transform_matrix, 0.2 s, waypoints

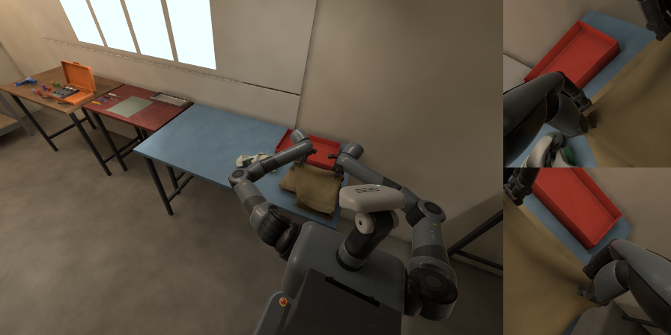R 636 94 110, -21 -5 -98, 95 20 -22, 3, tips 18 33 124, 24 54 125, 6 52 126, -13 49 121. L 630 285 111, -20 2 -98, -97 10 20, 3, tips 16 -33 124, 24 -54 125, 6 -52 126, -13 -49 121. Base. Camera -299 115 965, 64 33 -70, 46 -89 1
right matrix: -0.210 0.955 -0.211 0.636 0.978 0.205 -0.047 0.094 -0.001 -0.216 -0.976 0.110; gripper: 0.003; thumb: 0.018 0.033 0.124; index: 0.024 0.054 0.125; middle: 0.006 0.052 0.126; ring: -0.013 0.049 0.121
left matrix: -0.103 -0.974 -0.204 0.630 -0.995 0.101 0.019 0.285 0.002 0.205 -0.979 0.111; gripper: 0.003; thumb: 0.016 -0.033 0.124; index: 0.024 -0.054 0.125; middle: 0.006 -0.052 0.126; ring: -0.013 -0.049 0.121
base: 0.000 0.000 0.000

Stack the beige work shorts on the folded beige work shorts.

right matrix: -0.210 0.948 -0.240 0.647 0.978 0.202 -0.056 0.094 -0.004 -0.246 -0.969 0.093; gripper: 0.000; thumb: 0.020 0.064 0.110; index: 0.023 0.036 0.117; middle: 0.006 0.038 0.119; ring: -0.013 0.048 0.121
left matrix: -0.103 -0.965 -0.241 0.640 -0.995 0.099 0.028 0.285 -0.003 0.243 -0.970 0.093; gripper: 0.000; thumb: 0.020 -0.065 0.110; index: 0.023 -0.036 0.117; middle: 0.006 -0.039 0.120
